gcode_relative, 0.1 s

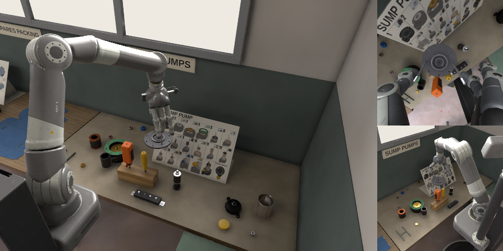R 583 -98 323, 0 -1 -100, -68 -73 1, 99, tips 0 -63 176, 30 100 175, 0 59 178, -30 99 175. Base. Camera -296 -571 1029, 76 28 -59, 37 -93 4

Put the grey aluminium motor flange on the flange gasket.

G91 G1 X4.9 Y26.2 Z-5.3 A0.1 B0.2 C-0.1 S84.1
